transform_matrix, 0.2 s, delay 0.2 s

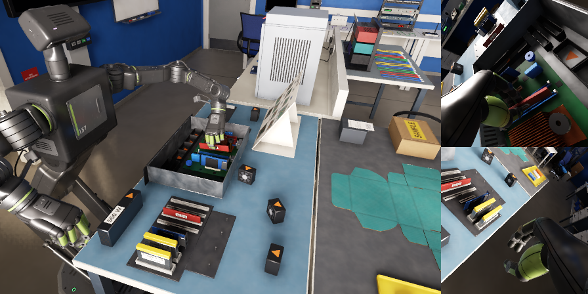R 350 -403 193, 1 0 -100, 96 26 1, 21, tips 15 28 124, 23 65 125, 6 64 125, -10 40 66, -22 39 59. L 470 255 72, 11 6 -99, 0 100 6, 1, tips 15 -39 124, 25 -54 125, 6 -55 125, -10 -42 56, -22 -42 51. Base. Camera 789 -716 745, -24 80 -56, 95 30 3
right matrix: -0.263 0.965 0.011 0.350 0.965 0.263 0.000 -0.403 -0.002 0.011 -1.000 0.193; gripper: 0.021; thumb: 0.015 0.028 0.124; index: 0.023 0.065 0.125; middle: 0.006 0.064 0.125; ring: -0.010 0.040 0.066; little: -0.022 0.039 0.059
left matrix: -0.994 -0.002 0.112 0.470 0.005 0.998 0.065 0.255 -0.112 0.065 -0.992 0.072; gripper: 0.001; thumb: 0.015 -0.039 0.124; index: 0.025 -0.054 0.125; middle: 0.006 -0.055 0.125; ring: -0.010 -0.042 0.056; little: -0.022 -0.042 0.051
base: 0.000 0.000 0.000

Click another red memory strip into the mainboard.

right matrix: -0.263 0.965 0.011 0.350 0.965 0.263 0.002 -0.403 -0.001 0.011 -1.000 0.193; index: 0.023 0.066 0.125; middle: 0.006 0.065 0.125; ring: -0.010 0.041 0.066; little: -0.021 0.039 0.059
left matrix: -0.993 -0.020 0.118 0.471 -0.013 0.998 0.059 0.256 -0.119 0.057 -0.991 0.070; gripper: 0.000; thumb: 0.017 -0.055 0.118; index: 0.022 -0.045 0.122; middle: 0.006 -0.049 0.122; ring: -0.010 -0.042 0.057; little: -0.021 -0.042 0.052
